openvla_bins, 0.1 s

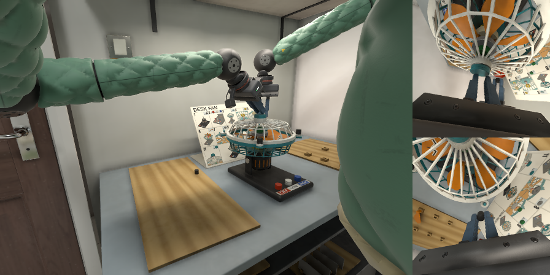R 239 -97 813, 4 97 26, -95 -5 31, 15. L 188 -98 682, 62 55 56, -55 -20 81, 14. Base. Camera 1139, -3 -96 -26

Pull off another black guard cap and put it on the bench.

144 139 135 129 155 135 0 126 128 116 114 116 134 33 128 128 128
